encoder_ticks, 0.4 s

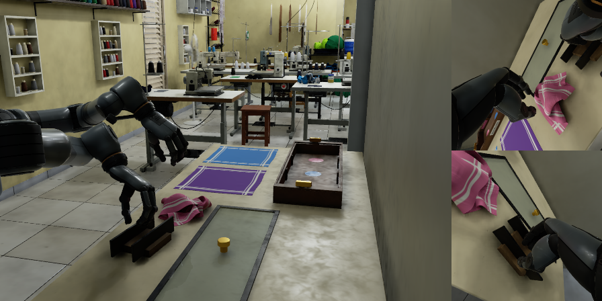R joints 98 36 -89 114 67 -101 106, 514 9 60, -7 -29 -95, 97 -26 0, 27, tips 17 25 124, 25 69 125, 6 69 124, -15 69 121. L joints 51 74 -33 126 65 -78 20, 573 209 159, 16 25 -95, -83 56 1, 28, tips 17 -25 124, 26 -69 125, 6 -69 125, -15 -69 121. Torso joints 497. Base. Camera 734 -986 501, 0 97 -26, 100 -1 -1
3158,2455,1033,3342,2806,899,3256,27,17,25,124,25,69,125,6,69,124,-15,69,121,2624,2893,1671,3478,2788,1166,2279,28,17,-25,124,26,-69,125,6,-69,125,-15,-69,121,497,0,0,2048

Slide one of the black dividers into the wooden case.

3140,2446,1016,3339,2783,910,3268,27,17,25,124,25,69,125,6,69,124,-15,69,121,2624,2893,1671,3478,2788,1166,2279,28,17,-25,124,25,-69,124,6,-69,125,-15,-69,121,497,0,0,2048
